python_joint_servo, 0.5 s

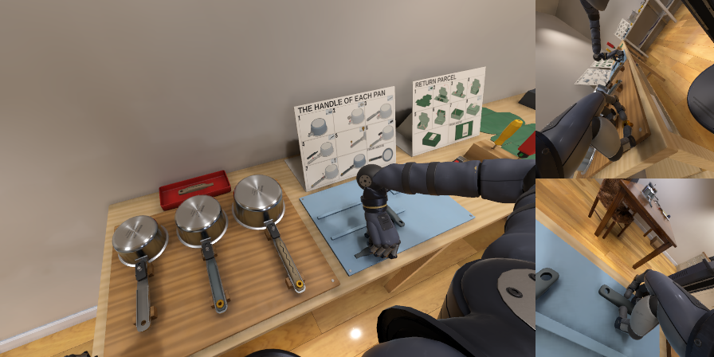R joints 71 77 -105 100 98 -91 -159, 286 -442 789, -3 7 -100, -100 1 3, 7, tips 18 30 107, 18 61 108, 7 43 74, -10 40 66, -21 39 60. L joints -49 56 18 126 109 -52 -102, 273 252 822, 30 -30 -91, 1 95 -31, 5, tips 21 -32 107, 21 -59 108, 7 -45 63, -10 -42 56, -22 -42 50. Torso joints 688. Base. Head -23 46. Camera 124 -31 1400, 64 -27 -72, -39 -92 0
right.servo_j([1.234, 1.344, -1.838, 1.744, 1.716, -1.595, -2.778])
right.gripper.move(0.007)
right.move_thumb(0.018, 0.030, 0.107)
right.move_index(0.018, 0.061, 0.108)
right.move_middle(0.007, 0.043, 0.074)
right.move_ring(-0.010, 0.040, 0.066)
right.move_little(-0.021, 0.039, 0.060)
left.servo_j([-0.855, 0.974, 0.311, 2.194, 1.910, -0.911, -1.775])
left.gripper.move(0.005)
left.move_thumb(0.021, -0.032, 0.107)
left.move_index(0.021, -0.059, 0.108)
left.move_middle(0.007, -0.045, 0.063)
left.move_ring(-0.010, -0.042, 0.056)
left.move_little(-0.022, -0.042, 0.050)
torso.move(0.688)
base.move(0.000, 0.000, 0.000)
head.move(-0.400, 0.799)

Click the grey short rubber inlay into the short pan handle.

right.gripper.move(0.000)
right.move_thumb(0.019, 0.038, 0.103)
right.move_index(0.020, 0.052, 0.104)
right.move_middle(0.007, 0.043, 0.069)
right.move_ring(-0.010, 0.040, 0.061)
right.move_little(-0.020, 0.039, 0.056)
left.gripper.move(0.000)
left.move_thumb(0.020, -0.045, 0.101)
left.move_index(0.021, -0.048, 0.102)
left.move_ring(-0.010, -0.043, 0.056)
head.move(-0.402, 0.798)
